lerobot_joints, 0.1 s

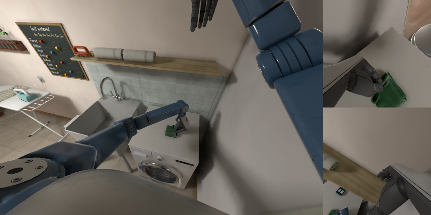R joints 103 -5 -44 58 40 -111 43, 828 102 816, 0 0 -100, 100 0 0, 136, tips 21 -16 175, 30 148 177, 6 149 178, -18 150 173, -40 147 146. L joints 50 17 -60 68 53 -84 -45, 756 111 50, -4 50 -87, -7 86 50, 0, tips 23 -56 178, 31 -76 180, 5 -70 178, -18 -70 173, -39 -73 155. Torso joints 598. Camera 141 30 869, 70 26 -67, 34 -94 0
{"right_j1.pos": 102.6, "right_j2.pos": -5.3, "right_j3.pos": -44.1, "right_j4.pos": 58.2, "right_j5.pos": 40.2, "right_j6.pos": -111.1, "right_j7.pos": 43.0, "right_grip.pos": 100, "right_thumb_x.pos": 21.2, "right_thumb_y.pos": -15.5, "right_thumb_z.pos": 175.3, "right_index_x.pos": 29.9, "right_index_y.pos": 148.4, "right_index_z.pos": 177.0, "right_middle_x.pos": 5.6, "right_middle_y.pos": 149.2, "right_middle_z.pos": 177.9, "right_ring_x.pos": -17.8, "right_ring_y.pos": 149.7, "right_ring_z.pos": 172.7, "right_little_x.pos": -39.9, "right_little_y.pos": 147.0, "right_little_z.pos": 145.9, "left_j1.pos": 49.5, "left_j2.pos": 16.8, "left_j3.pos": -59.5, "left_j4.pos": 68.1, "left_j5.pos": 53.3, "left_j6.pos": -83.5, "left_j7.pos": -44.5, "left_grip.pos": 0, "left_thumb_x.pos": 22.9, "left_thumb_y.pos": -56.0, "left_thumb_z.pos": 178.0, "left_index_x.pos": 31.3, "left_index_y.pos": -75.9, "left_index_z.pos": 179.5, "left_middle_x.pos": 5.2, "left_middle_y.pos": -70.0, "left_middle_z.pos": 178.2, "left_ring_x.pos": -17.6, "left_ring_y.pos": -69.8, "left_ring_z.pos": 172.8, "left_little_x.pos": -39.5, "left_little_y.pos": -73.1, "left_little_z.pos": 155.0, "t1.pos": 597.9}

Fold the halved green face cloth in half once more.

{"right_j1.pos": 102.6, "right_j2.pos": -5.4, "right_j3.pos": -44.1, "right_j4.pos": 58.2, "right_j5.pos": 40.2, "right_j6.pos": -111.1, "right_j7.pos": 43.0, "right_grip.pos": 100, "right_thumb_x.pos": 21.2, "right_thumb_y.pos": -15.5, "right_thumb_z.pos": 175.3, "right_index_x.pos": 29.9, "right_index_y.pos": 148.4, "right_index_z.pos": 177.0, "right_middle_x.pos": 5.6, "right_middle_y.pos": 149.1, "right_middle_z.pos": 178.0, "right_ring_x.pos": -17.8, "right_ring_y.pos": 149.7, "right_ring_z.pos": 172.7, "right_little_x.pos": -39.9, "right_little_y.pos": 147.0, "right_little_z.pos": 145.9, "left_j1.pos": 49.3, "left_j2.pos": 16.6, "left_j3.pos": -59.7, "left_j4.pos": 67.9, "left_j5.pos": 52.9, "left_j6.pos": -82.8, "left_j7.pos": -44.6, "left_grip.pos": 0, "left_thumb_x.pos": 25.8, "left_thumb_y.pos": -94.4, "left_thumb_z.pos": 161.4, "left_index_x.pos": 28.1, "left_index_y.pos": -53.4, "left_index_z.pos": 170.3, "left_middle_x.pos": 6.5, "left_middle_y.pos": -59.8, "left_middle_z.pos": 173.1, "left_ring_x.pos": -17.6, "left_ring_y.pos": -70.6, "left_ring_z.pos": 172.8, "left_little_x.pos": -39.4, "left_little_y.pos": -73.4, "left_little_z.pos": 155.0, "t1.pos": 598.0}
